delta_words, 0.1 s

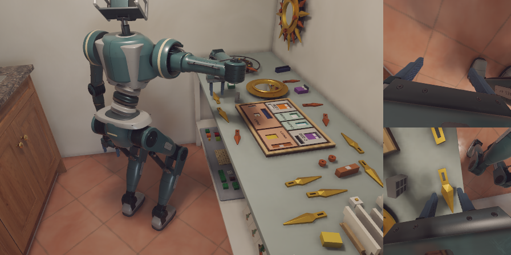R 110 692 1368, -1 100 0, -99 -1 -14, 48. L -616 1237 1562, -1 100 0, 88 1 -47, 110. Base. Camera 1532, -2 56 83, 100 4 0

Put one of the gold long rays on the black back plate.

R down 23 tipaway 0 L right 0 B500500500
